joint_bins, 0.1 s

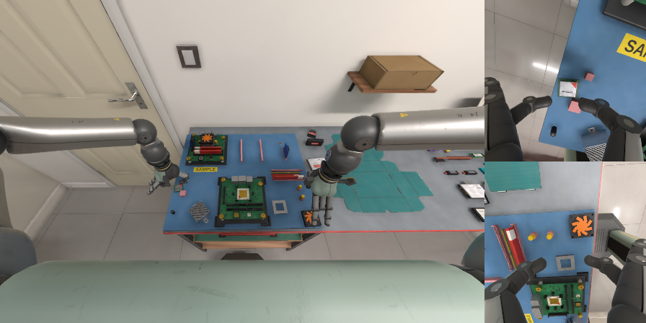R joints 110 54 -125 134 -68 -4 -16, 373 -254 133, 0 0 -100, -100 -3 0, 56, tips 0 -38 135, 23 101 131, 0 36 136, -23 102 129. L joints 95 50 -123 107 -63 -6 -111, 466 299 46, -1 3 -100, 24 -97 -4, 37, tips 0 28 129, 23 -100 131, 0 -26 131, -23 -103 129. Torso joints 775. Base. Head 0 54. Camera 128 0 692, 58 0 -81, 0 -100 0

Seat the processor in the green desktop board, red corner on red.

128 128 128 128 128 128 128 113 128 128 128 128 128 128 128 128 128 128 128 128 125 127 128 126 131 126 128 75 128 128 128 128 128 128 128 128 128 128 128 128 128 128 128 128 128 128
